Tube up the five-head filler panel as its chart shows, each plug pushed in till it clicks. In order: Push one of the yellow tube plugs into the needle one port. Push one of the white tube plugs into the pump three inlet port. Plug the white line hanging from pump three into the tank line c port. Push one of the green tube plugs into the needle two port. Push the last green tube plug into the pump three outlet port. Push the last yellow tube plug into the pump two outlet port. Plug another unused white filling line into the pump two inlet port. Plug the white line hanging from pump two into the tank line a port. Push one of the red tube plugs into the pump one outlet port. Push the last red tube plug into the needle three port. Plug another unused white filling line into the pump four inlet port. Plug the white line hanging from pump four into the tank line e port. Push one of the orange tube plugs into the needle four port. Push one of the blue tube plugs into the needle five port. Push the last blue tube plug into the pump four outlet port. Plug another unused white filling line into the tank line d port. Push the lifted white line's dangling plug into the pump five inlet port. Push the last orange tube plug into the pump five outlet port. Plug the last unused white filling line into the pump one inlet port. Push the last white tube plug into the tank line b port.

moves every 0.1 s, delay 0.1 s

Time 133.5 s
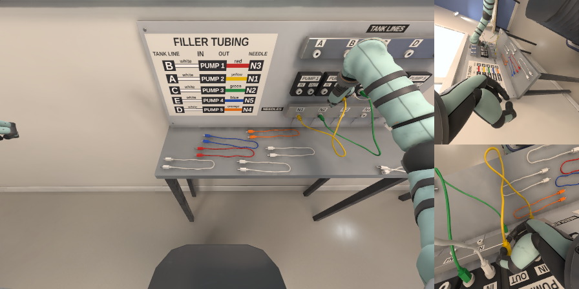C550 R618577373577545545450587500003t515528590i515549591m505537553e608560289 L389557301488588545404500474000t515470590i516452592m506463562e374524206 E500543

hold
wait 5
R498498502
R496498504
R497499505500499500500
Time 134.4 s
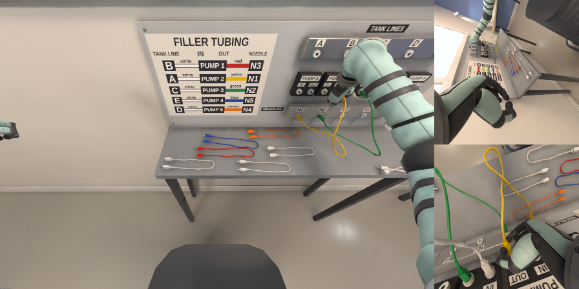C550 R617577373577545545450587500003t515528590i515549591m505537553e607560290 L389557301488588545404500474000t515470590i516452592m506463562e374524206 E500543

R500499504
R501498503
R501498503499499500500
R501498504498499500500
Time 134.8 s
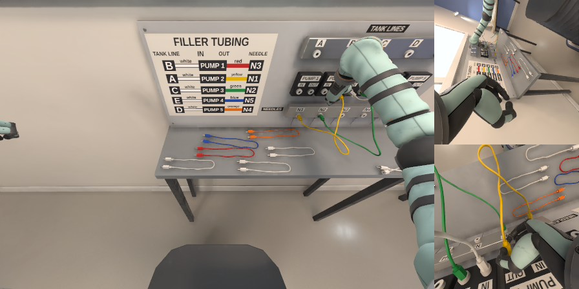C550 R617577376577545546450587499003t515528590i515549591m505537553e605559291 L389557301488588545404500474000t515470590i516452592m506463562e374524206 E500543

R501498504497498500500i501493497
Rt499508497i501492496
Rt499509496i502490495
R500499501t499510496i502489494
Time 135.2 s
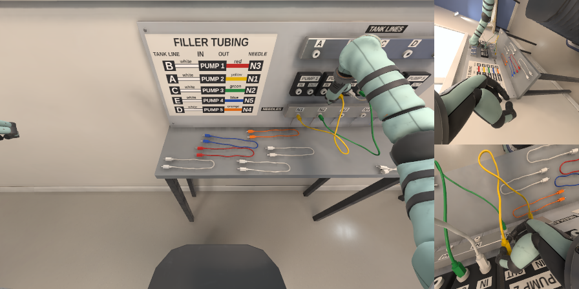C550 R617577377576546546450587495003t516528590i515549591m505537553e603558293 L389557302488588545404500474000t515470590i516452592m506463562e374524207 E500543

Rt499511495i502488493
Rt500512495i503487493
hold
Rt500510496i499489494
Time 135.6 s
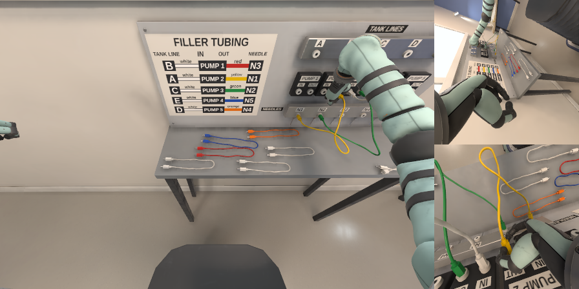C550 R617577377576546546450587495002t515528590i517549591m505537553e603558293 L389557302488588545404500473000t515470590i516452592m506463562e374524206 E500543

Rt500508496i502490494
Rt500510496i502489494
R500498499t501511495i503488493
Rt501512495i503487492
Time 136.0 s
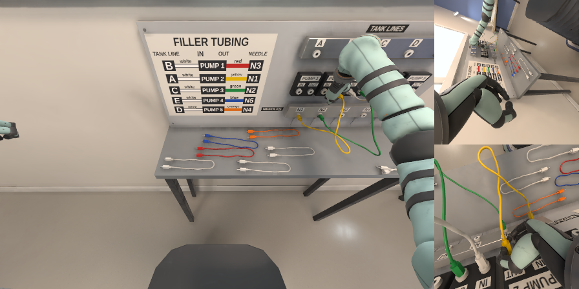C550 R617577377576546546450587495002t515528590i515549592m505537553e603558293 L389557301488588545404500474000t515470590i516452592m506463562e374524206 E500543

hold
R500498497
R500498495
R500498493t501509496i502489494
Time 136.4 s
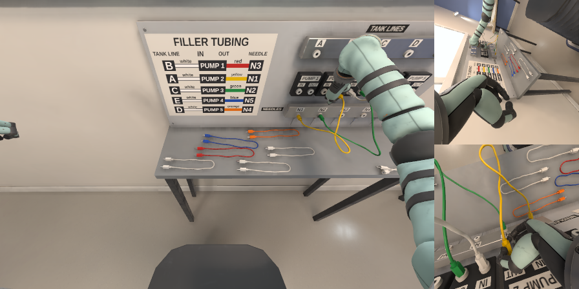C550 R617577377576546546450587495002t514528590i515549592m505537553e604559292 L389557301488588545404500474000t515470590i516452592m506463562e374524206 E500543

R500498492t501505498i502493496
R500498491
R501499492i501493496
R501499494
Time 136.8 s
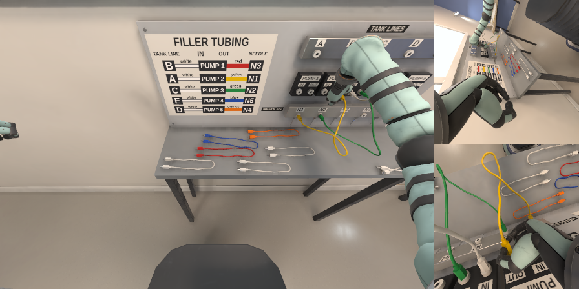C550 R617577374576546546450587495003t515528590i516549592m505537553e607560290 L389557301488588545404500474000t515470590i516452592m506463562e374524206 E500543

hold
hold
hold
hold
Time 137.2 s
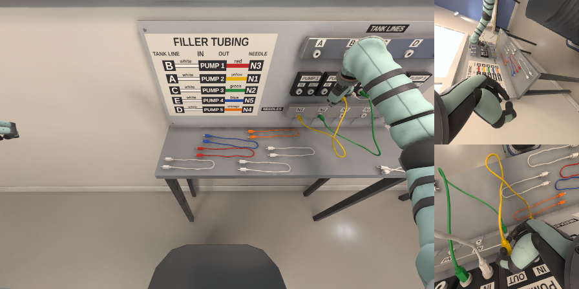C550 R617577373576546546450587495003t515527590i515549591m505537553e607560290 L389557301488588545404500474000t515470590i516452592m506463562e374524206 E500543

hold
hold
hold
hold
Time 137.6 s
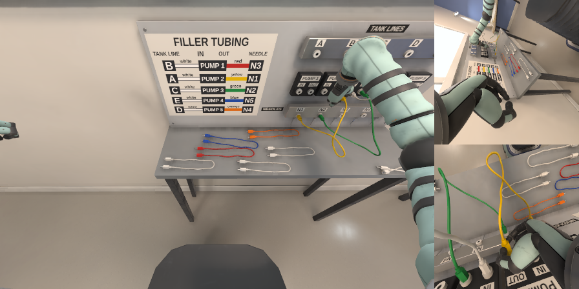C550 R617577373576546546450587495003t515527590i515549592m505537553e607560290 L389557301488588545404500474000t515470590i516452592m506463562e374524206 E500543

hold
hold
R502500502
R503502505
